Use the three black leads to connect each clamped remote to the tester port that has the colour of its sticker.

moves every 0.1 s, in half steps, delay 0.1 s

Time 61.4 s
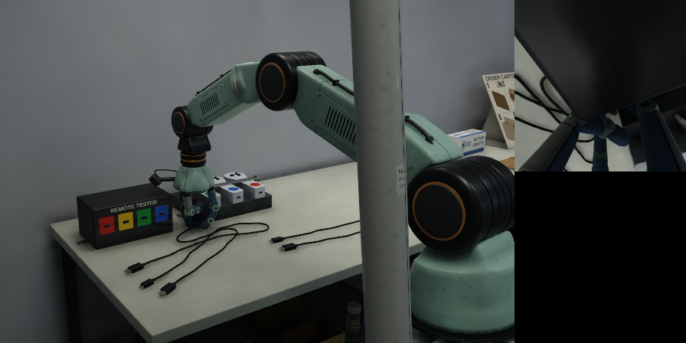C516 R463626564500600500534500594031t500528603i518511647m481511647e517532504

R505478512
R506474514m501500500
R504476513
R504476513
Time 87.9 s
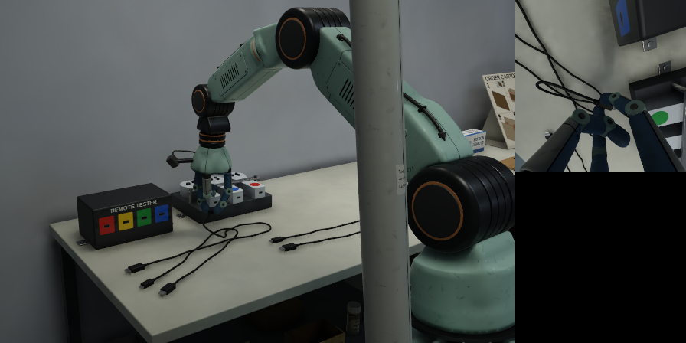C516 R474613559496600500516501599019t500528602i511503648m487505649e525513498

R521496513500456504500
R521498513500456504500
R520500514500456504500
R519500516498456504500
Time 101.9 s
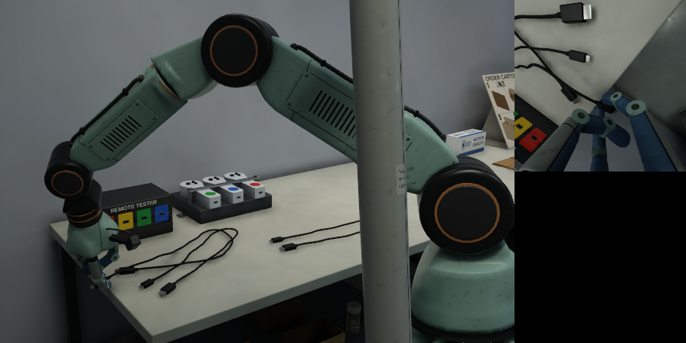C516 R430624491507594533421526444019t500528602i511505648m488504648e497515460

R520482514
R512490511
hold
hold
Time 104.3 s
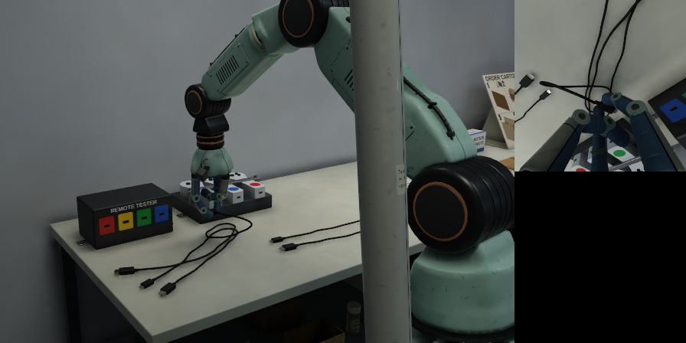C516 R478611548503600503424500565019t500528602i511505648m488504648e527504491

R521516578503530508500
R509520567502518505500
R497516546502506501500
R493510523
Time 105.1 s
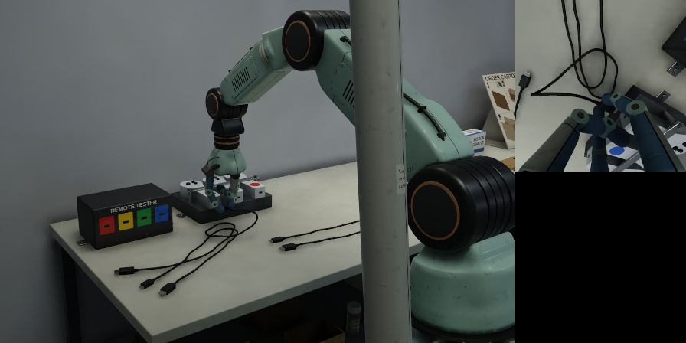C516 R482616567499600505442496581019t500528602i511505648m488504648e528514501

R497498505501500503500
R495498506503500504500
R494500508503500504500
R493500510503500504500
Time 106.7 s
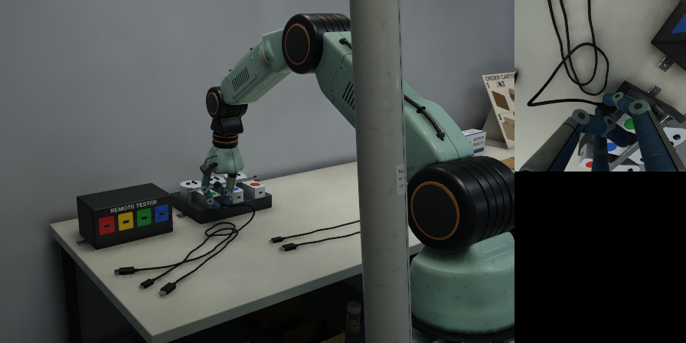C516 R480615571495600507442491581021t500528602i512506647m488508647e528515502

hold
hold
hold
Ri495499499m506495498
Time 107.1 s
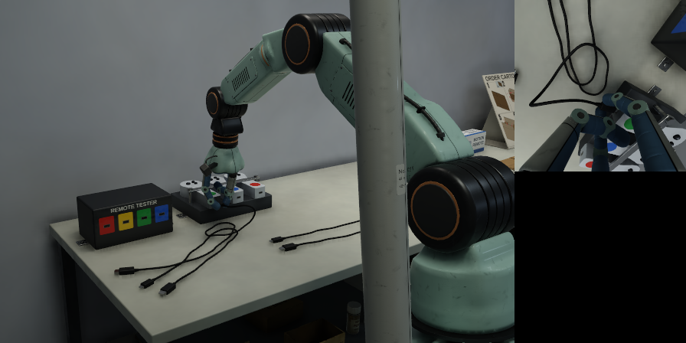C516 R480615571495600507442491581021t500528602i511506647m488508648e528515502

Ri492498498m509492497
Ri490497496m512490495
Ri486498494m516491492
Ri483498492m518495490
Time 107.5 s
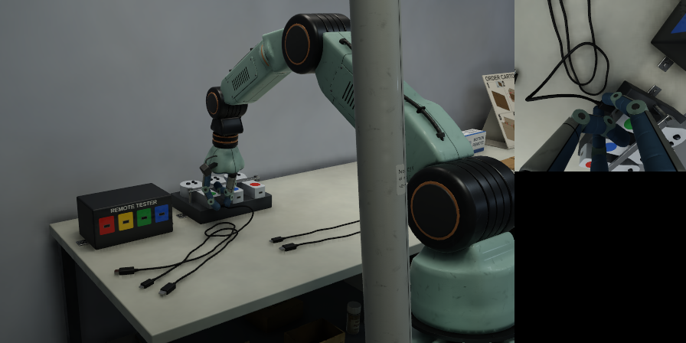C516 R480615571495600507442491581020t500528602i512505648m488503648e528515502

Ri481499490m520500489
hold
hold
Ri494496497m502512502
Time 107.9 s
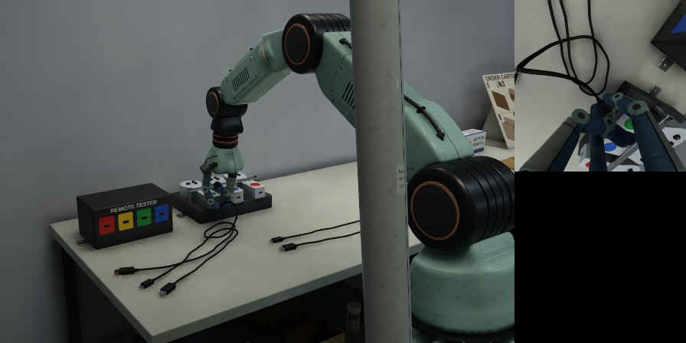C516 R480615571495600507442491581019t500528602i512508648m490498645e528515502

Ri491491495m502519503
Ri488486493m502523503
Ri484486490m507519499
Ri485492491m510504496
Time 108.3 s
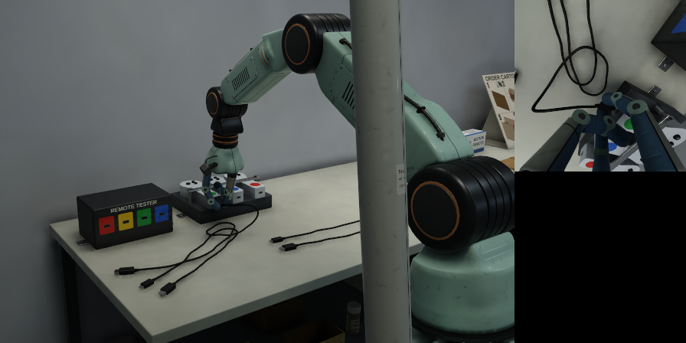C516 R480615571495600507442491581022t500528602i510502647m488515649e528515502

Ri492501496m508498496
Ri505508504
Ri510509507
Ri511507507
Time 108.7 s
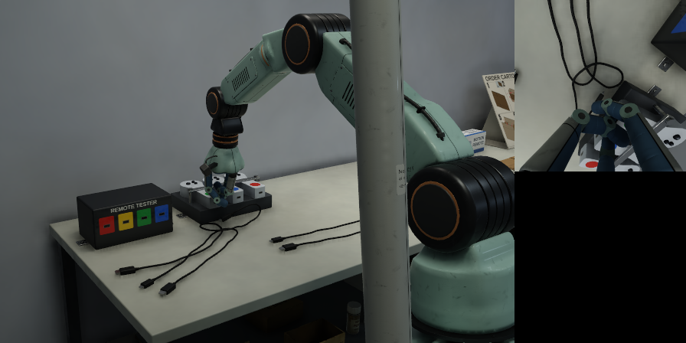C516 R480615571495600507442491581019t500528602i497498640m498520645e528515502

hold
hold
hold
Ri503501500m497499500
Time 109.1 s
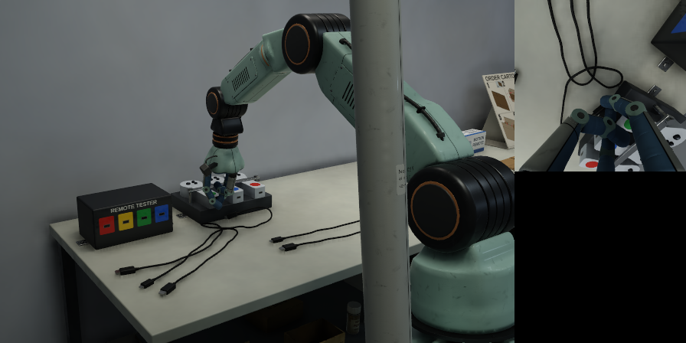C516 R480615571495600507442491581022t500528602i508504647m499520645e528515502

Ri510506500m486495501
Rm484493502
Rm487493501
hold
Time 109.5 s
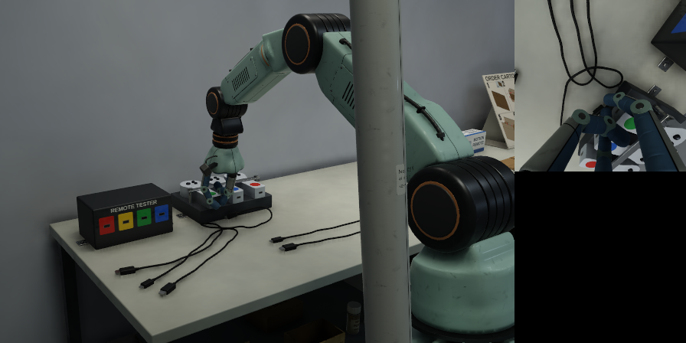C516 R480615571495600507442491581026t500528602i514508646m488515646e528515502

hold
hold
hold
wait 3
R511494492505500503500
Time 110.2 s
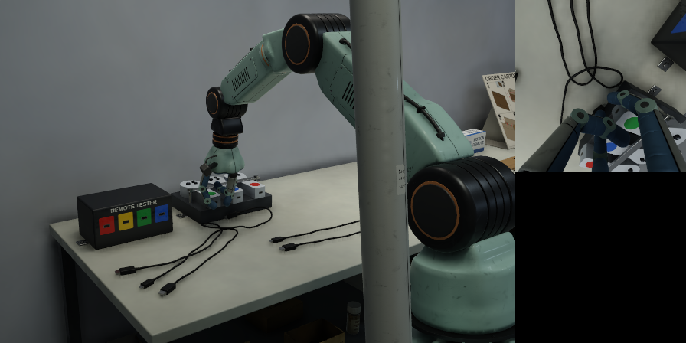C516 R480615571495600507442491581031t500528602i518510647m482511646e528515502

R525486486510500507500
R541482489516500513500
R555486498523500516500
R563490512523500516500
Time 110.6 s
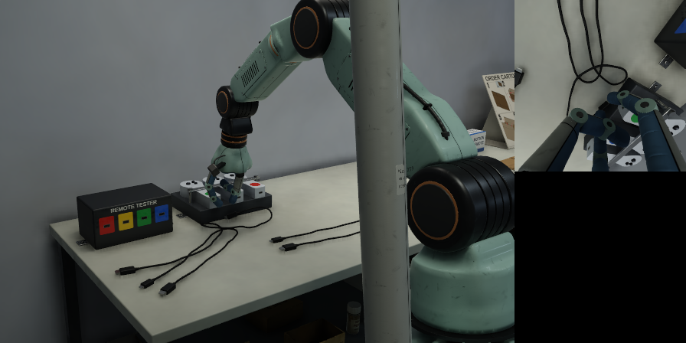C516 R485613569490598515443482580031t500528602i518510647m482511646e533506498

R571492523521500515500
R560496524512500511500
R544498520508500506500
R523500512
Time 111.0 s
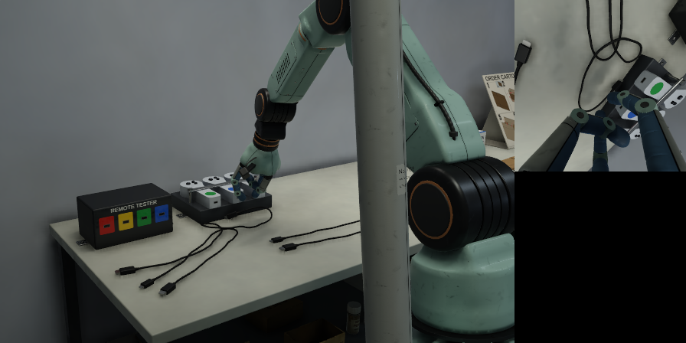C516 R499611573479593529446465576031t500528602i518510647m482511646e542498495

hold
hold
hold
R500504504496500498500
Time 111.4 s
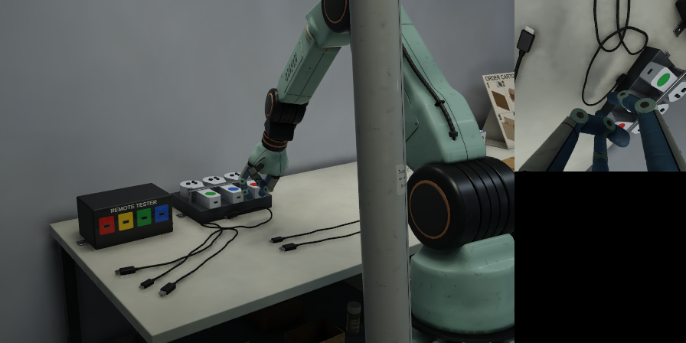C516 R502611574478593530446463575030t500528602i518510647m482511646e544497495

R501508507492500494500
R500512509489500490500
R498514508486500488500
R498514508481500488500
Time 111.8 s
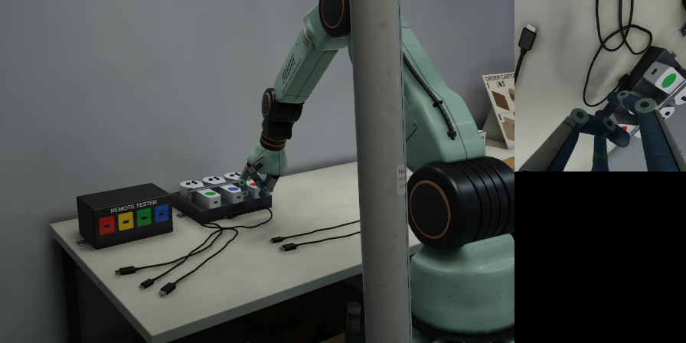C516 R502613576482595525444469577031t500528602i518510647m482511646e542500497

R501516507480500486500
R501524507480500486500
R499530506484500487500
R498536504490500493500
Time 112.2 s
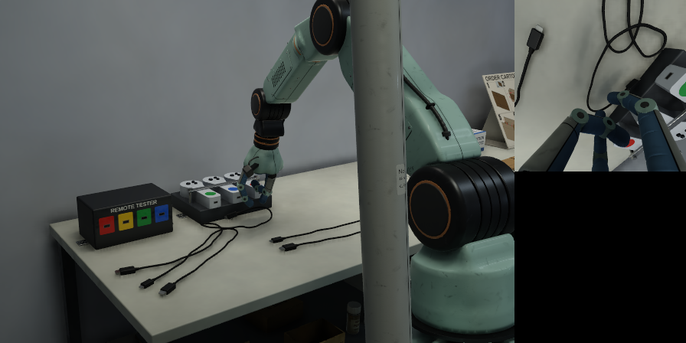C516 R502617577492599511442486580030t500528602i518510647m482511646e539508503

R499538502
R500532500
R503520499
R506512492
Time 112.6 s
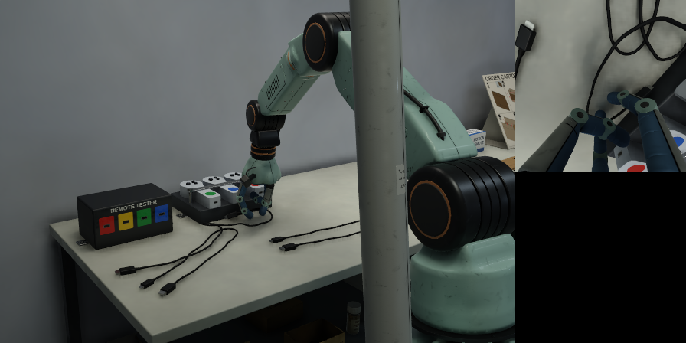C516 R502624577495600507442491581031t500528602i518510647m482511646e537515507

R514504485
R524500474
R531498466
R534498463
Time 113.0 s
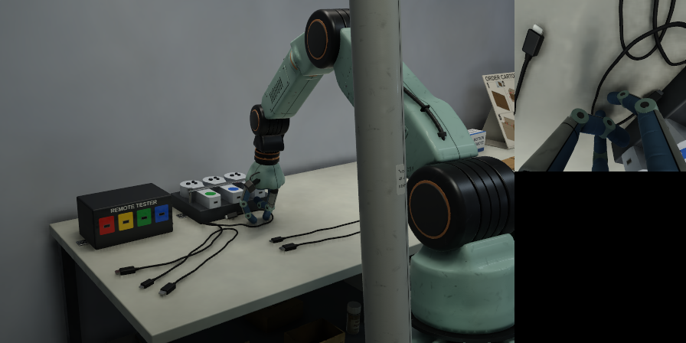C516 R505626574495600507442491581031t500528602i518510647m482511646e538512506

R537500463
R535500462
R533500465
R527500473
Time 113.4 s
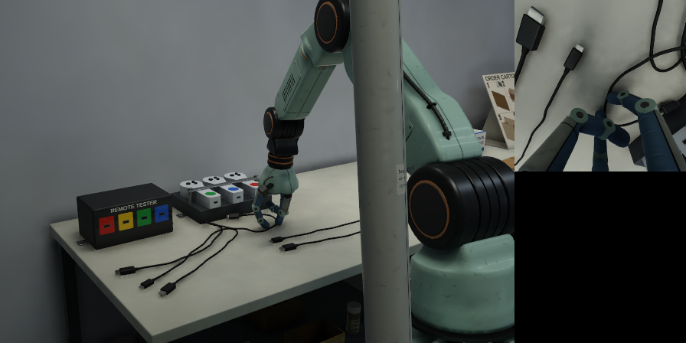C516 R513626566495600507442491581031t500528602i518511647m482511646e542505502

R518498482
R505496494
R497490505
R491480513
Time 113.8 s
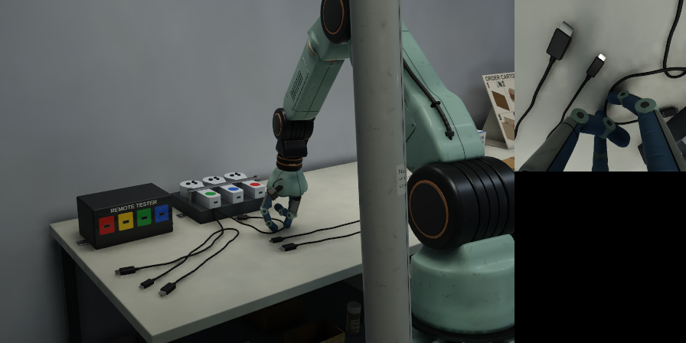C516 R517625562495600507442491581031t500528602i518511647m482511646e544502500

R492472516
R491470522
R489470526
R488476528
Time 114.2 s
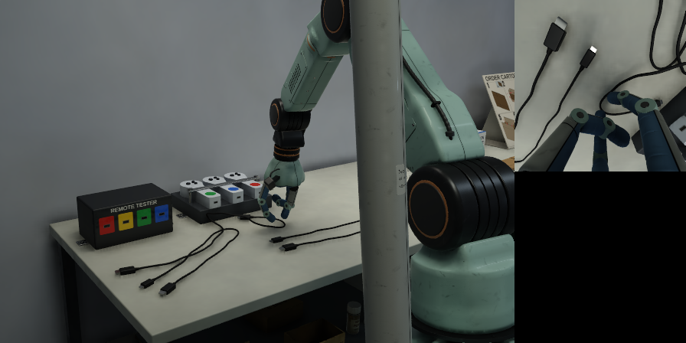C516 R515620565495600507442491581031t500528602i518511647m482511646e544502499

R488484528
R490492524
R493496519
hold
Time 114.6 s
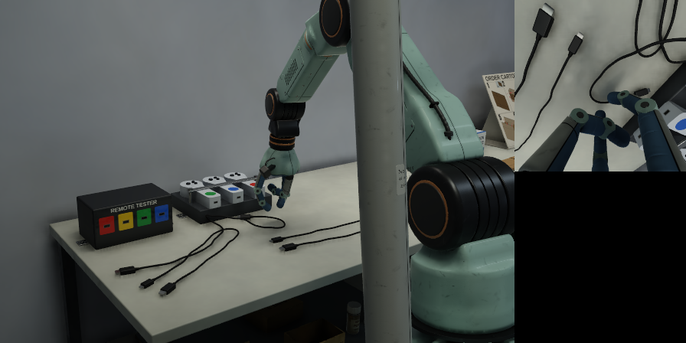C516 R512616571495600507442491581031t500528602i518511647m482511646e543504501

hold
R500500500
hold
R499500502
R491500504504496502500
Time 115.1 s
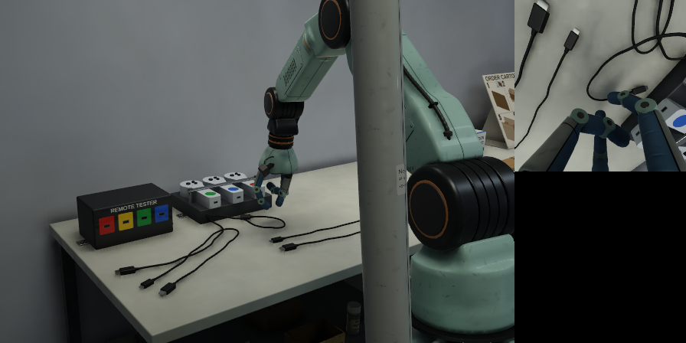C516 R512616572495600507442491581031t500528602i518511647m482511646e543504502

R485500508506492505500
R481502511510486507500
R480502512512480511500
R480504512515476514500
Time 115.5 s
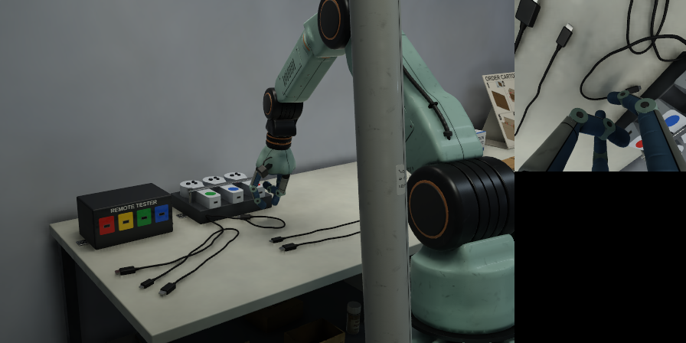C516 R509616574491599511437486577031t500528602i518511647m482511646e543504502

R483504512514474516500
R487504509514472516500
R489504508515474519500
R491504509514474521500
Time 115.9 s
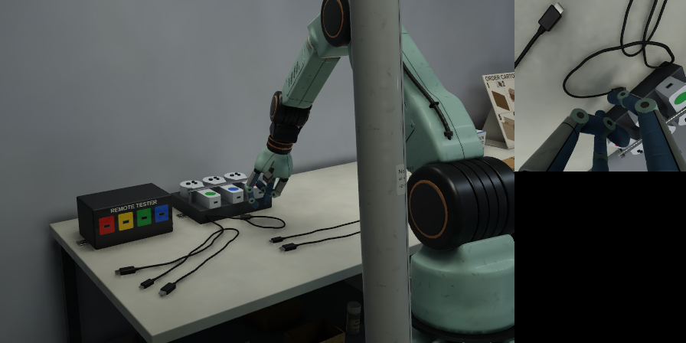C516 R505617577477596518426471560031t500528602i518511647m482511646e544503501

R491506509512472520500
R491508509512472520500
R493506510512474522500
R493506510510476521500
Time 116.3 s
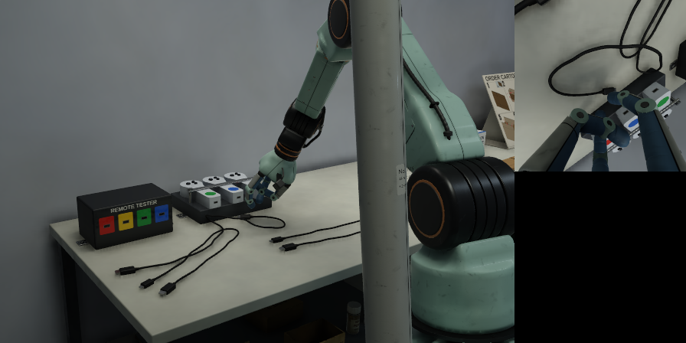C516 R502618579460589521421455541031t500528602i518511647m482511646e548504504

R494506508507478517500
R495508506507482513500
R498508504504488509500
R499506502502494505500
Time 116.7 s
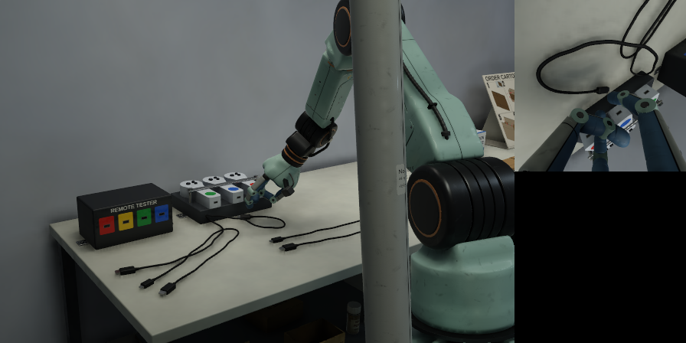C516 R501619580446582518422443526031t500528602i518511647m482511646e550508507

hold
hold
hold
R498502499
R496504500
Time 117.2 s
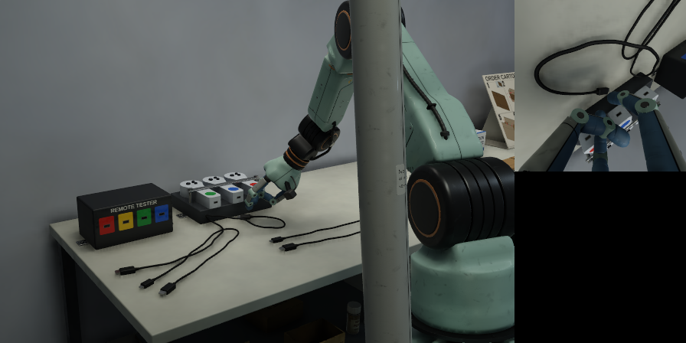C516 R500620580444581517423441524031t500528602i518511647m482511646e551509509

R494506499
R494508499500502500500
R494508499
R494508499498502499500
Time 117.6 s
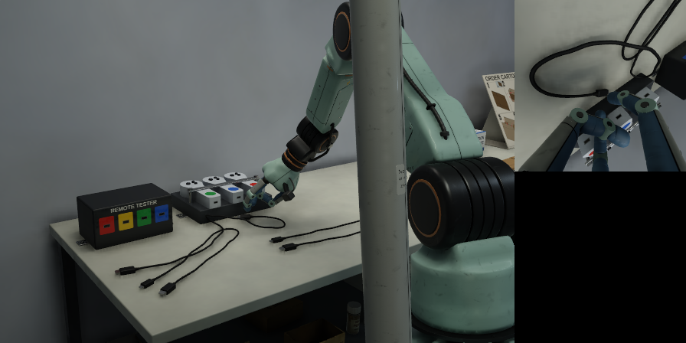C516 R499621580444581518423441524031t500528602i518511647m482511646e550510509

R494508499
R496508500500502500500
R496508500
R497510501
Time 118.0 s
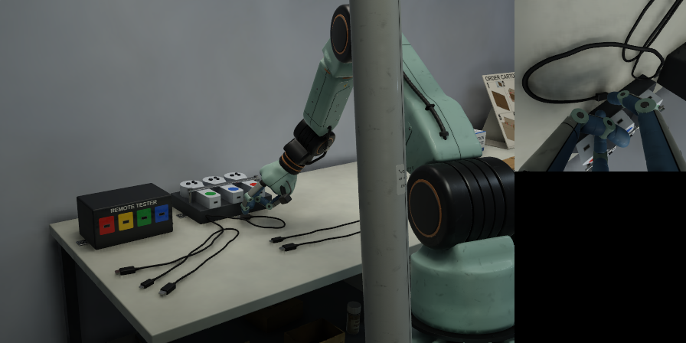C516 R498623580444581518423441526031t500528602i518511647m482511646e549511509

R497510501
R497510501
R500510500
R500510500
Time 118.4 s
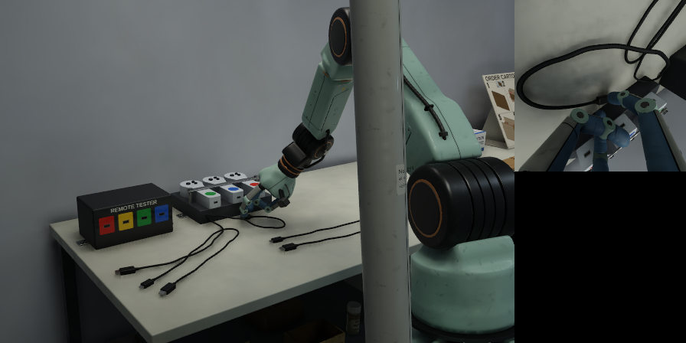C516 R497625580444581518423441526031t500528602i518511647m482511646e548512510

R500508500
R500506500
R500504500
R500506500
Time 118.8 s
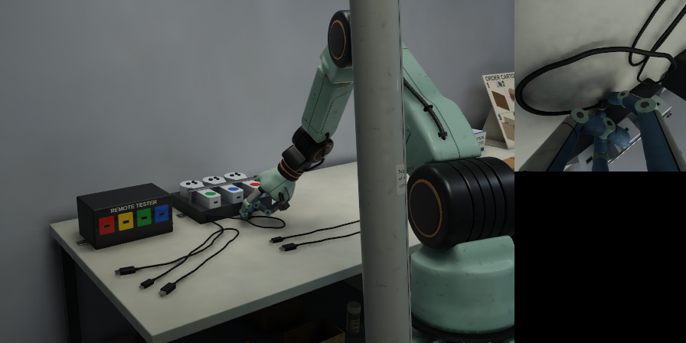C516 R497627580444581518423441526031t500528602i518511647m482511646e548513511

R500506500
R500506500
hold
hold
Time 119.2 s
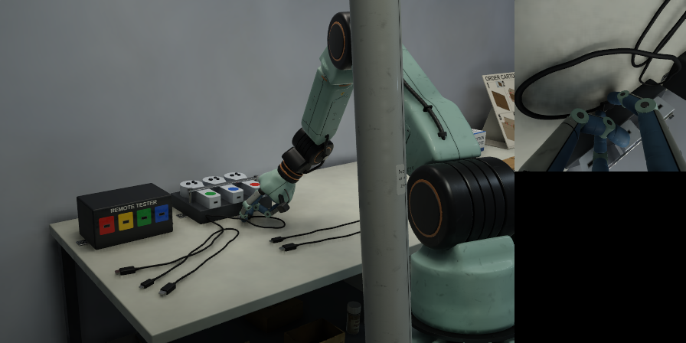C516 R497628580444581518423441526031t500528602i518511647m482511646e548514511

Ri501499500
R501500503
R501498503i502498500
hold
Ri500499500
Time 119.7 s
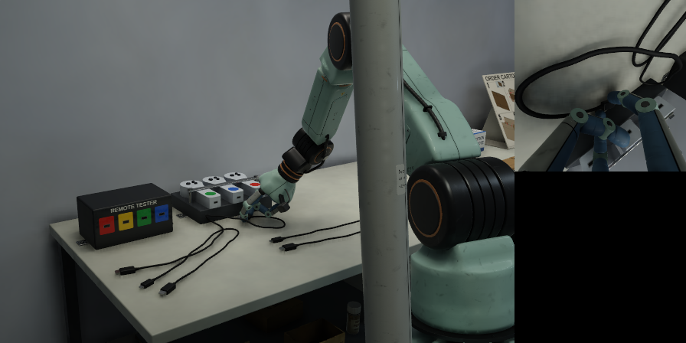C516 R498628581444581518423441526031t500528602i519510647m482511646e548514511

Ri499501500
Ri492497500m506496500
Ri493497500
Ri493497500
R500502500i492495498m503498500
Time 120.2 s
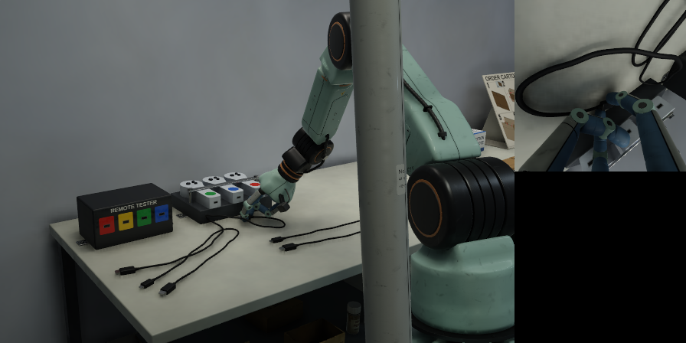C516 R498628581444581518423441526026t500528602i515509647m485508647e548514511

Ri490493497m505498500
Ri489492496m507497499
Ri489491494m509497498
Ri490491492m511497496
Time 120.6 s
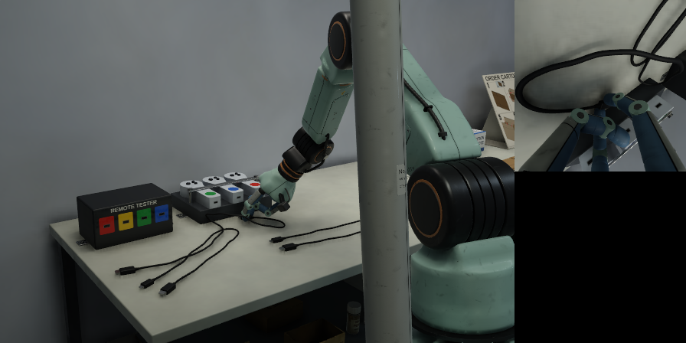C516 R498628580444581518423441526022t500528602i512507648m486507648e548514511

Ri491492492m512497495
Ri492494493m513497493
hold
hold
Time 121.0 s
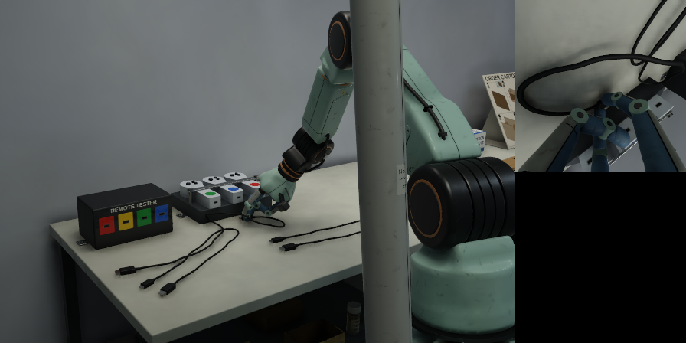C516 R498628581444581519423441526021t500528602i512504646m487506648e548514511

hold
hold
R503504499
R505502498
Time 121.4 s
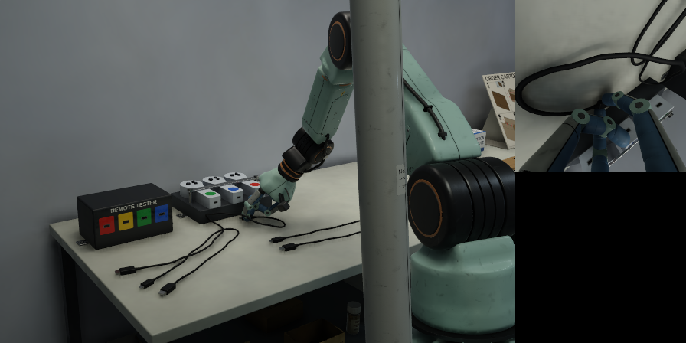C516 R498628581444581518423441526021t500528602i513504645m488506647e548514511

R513500497
R521500497500502500500
R530502497500508500500
R537502498500514500500
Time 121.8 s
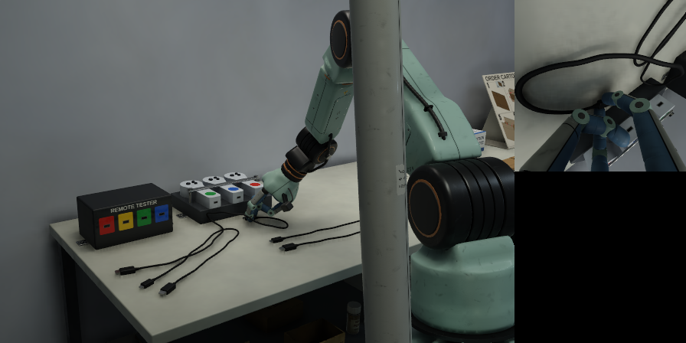C516 R500628580444581519424441526020t500528602i513503645m488505646e550513511

R537502498501522498500
R532502498501528498500
R527500500500530500500
R525502504500530500500
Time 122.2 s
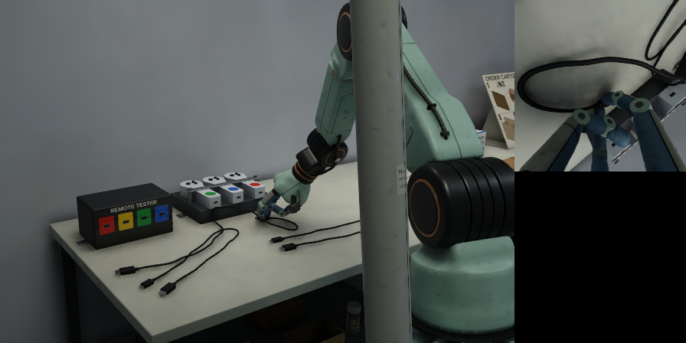C516 R508628580448581528428441538021t500528602i514504645m489505646e552509509

R522502505500530500500
R521502504500530500500
R519502503500530500500
R518500505501530498500
